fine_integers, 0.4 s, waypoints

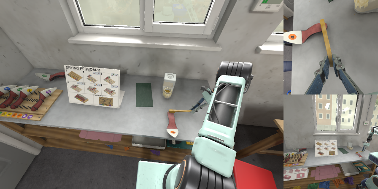R 507 -185 49, -18 50 -85, 98 4 -19, 13. Base. Head 6 49. Camera -3 143 762, 66 7 -75, 10 -99 0
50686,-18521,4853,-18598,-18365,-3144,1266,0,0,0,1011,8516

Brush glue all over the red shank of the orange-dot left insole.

48088,-18608,4862,-18548,-18371,-3070,921,-2,5,0,982,8502
